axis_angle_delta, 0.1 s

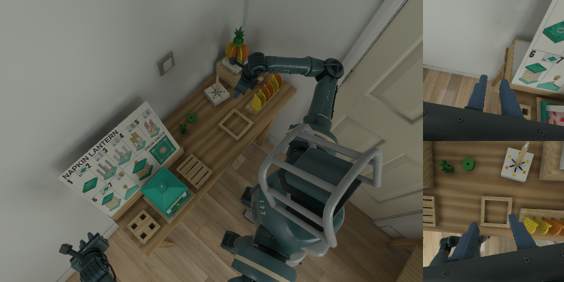R 380 -388 282, 23 2 -97, 1 -100 -2, 50. L 610 392 257, 65 -18 -74, -27 -96 -1, 22. Base. Camera 205 239 1247, 17 -35 -92, -90 -44 1

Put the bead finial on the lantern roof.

right position: -0.8 -5.6 0.0; rotation: -0.10 0.50 -0.86 3.6
left position: 0.0 0.0 0.0
base: 0.0 0.0 0.0
